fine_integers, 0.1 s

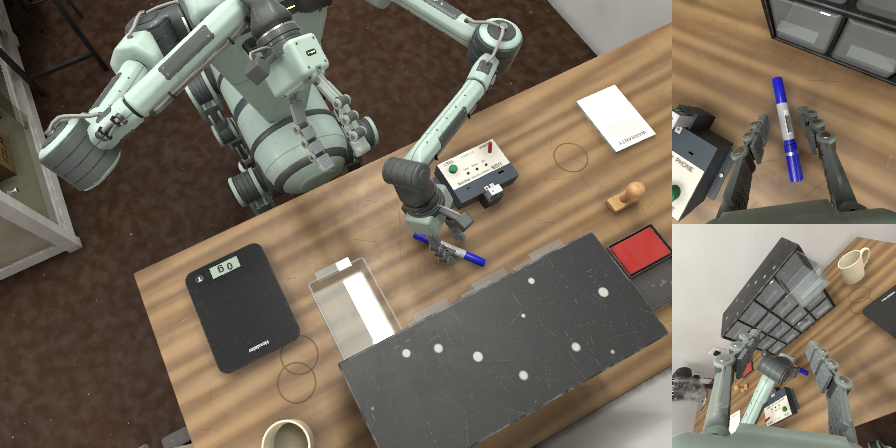R 530 -34 331, 87 8 -49, -38 -54 -75, 70. L 667 138 30, 40 30 -86, 61 -79 0, 45. Camera 845 -171 927, -34 13 -93, 45 89 -4
52985,-3391,33070,-20677,10636,-11465,7011,66709,13832,3032,-27298,-9269,-7360,4518

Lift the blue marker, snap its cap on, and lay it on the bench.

52964,-3397,33083,-20675,10635,-11467,7012,65803,13132,5297,-27300,-9275,-7352,6013
